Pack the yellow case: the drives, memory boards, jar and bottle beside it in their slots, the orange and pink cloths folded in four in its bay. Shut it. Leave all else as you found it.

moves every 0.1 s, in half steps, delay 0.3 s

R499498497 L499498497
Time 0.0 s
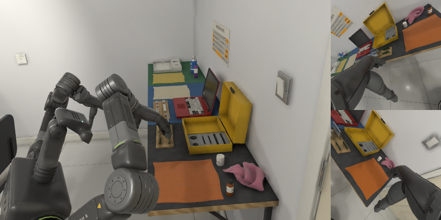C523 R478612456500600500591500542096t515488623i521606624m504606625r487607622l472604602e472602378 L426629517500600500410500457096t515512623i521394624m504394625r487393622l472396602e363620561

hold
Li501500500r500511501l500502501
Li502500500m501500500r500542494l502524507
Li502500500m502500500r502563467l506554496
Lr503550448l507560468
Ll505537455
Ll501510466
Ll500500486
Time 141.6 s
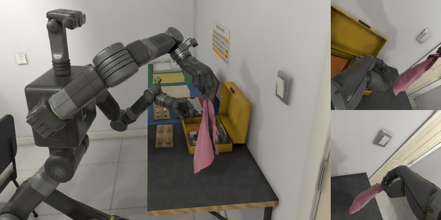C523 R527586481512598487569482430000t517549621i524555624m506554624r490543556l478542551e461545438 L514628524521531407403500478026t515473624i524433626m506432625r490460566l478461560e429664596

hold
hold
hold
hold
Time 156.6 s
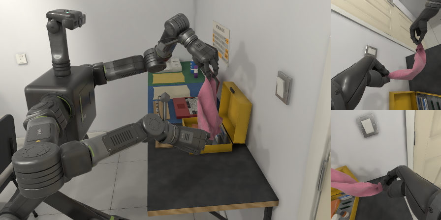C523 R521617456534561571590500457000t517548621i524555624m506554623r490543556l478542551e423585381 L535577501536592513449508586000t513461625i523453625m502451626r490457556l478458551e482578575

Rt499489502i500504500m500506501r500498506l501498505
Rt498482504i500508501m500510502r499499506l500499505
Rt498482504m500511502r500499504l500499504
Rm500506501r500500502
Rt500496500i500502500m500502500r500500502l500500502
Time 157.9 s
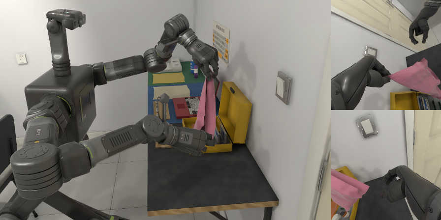C523 R521617455534560573591500458025t515527624i524567626m506567625r490541565l479540559e422586380 L535577500539591513451508587000t513461625i523453625m502451626r490457556l478458551e482578575

R480542485525488491500 L499502482510524476500
R485542490523490490500e489502496 L500498489506518481500
R489532496518494492500e501496498 L500498496
R492520499510496496500 L497498501501504496500
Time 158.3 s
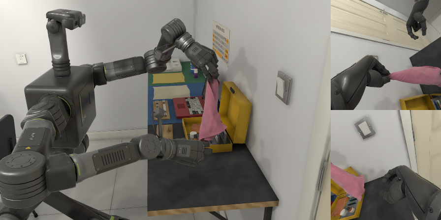C523 R517621450531548582594501465026t515526624i524567626m506567625r490540566l478539559e414589378 L536578496556582513468507594000t513461625i523453625m502451626r490457556l478458551e482580575

R493508501505498498500
hold
hold
hold
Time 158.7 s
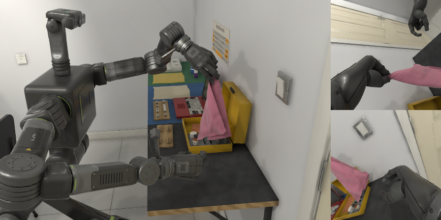C523 R515628449528535589595501469026t515526624i524567626m506567625r490540566l478539559e413590378 L537578494564576510477507597000t513461625i523453625m502451626r490457556l478458551e482581576

hold
hold
hold
R498498506
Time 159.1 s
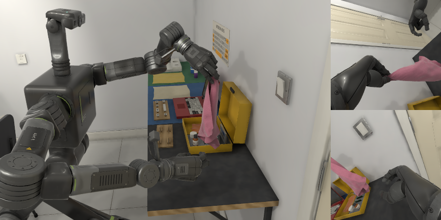C523 R515628449528534590595500470026t515526624i524567626m506567625r490540566l478539559e413589378 L536578494564576510477507597000t513461625i523453625m502451626r490457556l478458551e482581576

hold
R499498504
hold
hold
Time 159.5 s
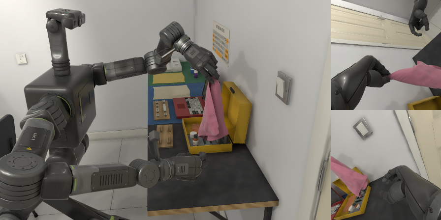C523 R515628449528534590595500470026t515526624i524567626m506567625r490540566l478539559e413589378 L536578494564576510477507597000t513461625i523453625m502451626r490457556l478458551e482581576

hold
hold
hold
hold
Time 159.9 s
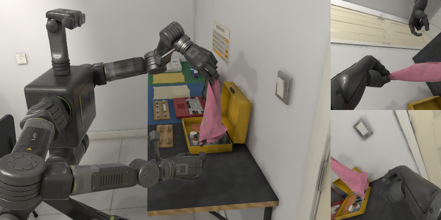C523 R515628449528534590595500470026t515526624i524567626m506567625r490540566l478539559e413589378 L536578494564576510477507597000t513461625i523453625m502451626r490457556l478458551e482581576

hold
hold
hold
hold
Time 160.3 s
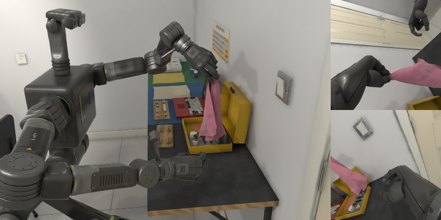C523 R515628449528534590595500470026t515526624i524567626m506567625r490540566l478539559e413589378 L536578494564576510477507597000t513461625i523453625m502451626r490457556l478458551e482581576

hold
hold
hold
hold
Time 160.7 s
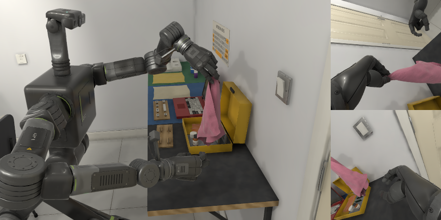C523 R515628449528534590595500470026t515526624i524567626m506567625r490540566l478539559e413589378 L536578494564576510477507597000t513461625i523453625m502451626r490457556l478458551e482581576

hold
hold
hold
hold
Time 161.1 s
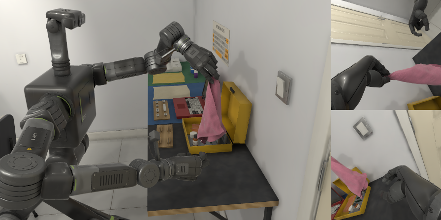C523 R515628449528534590595500470026t515526624i524567626m506567625r490540566l478539559e413589378 L536578494564576510477507597000t513461625i523453625m502451626r490457556l478458551e482581576

hold
hold
hold
hold
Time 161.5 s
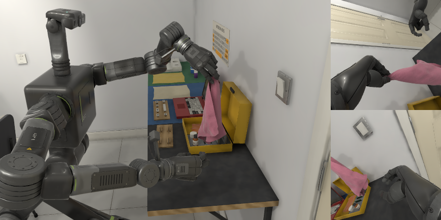C523 R515628449528534590595500470026t515526624i524567626m506567625r490540566l478539559e413589378 L536578494564576510477507597000t513461625i523453625m502451626r490457556l478458551e482581576

hold
hold
hold
hold
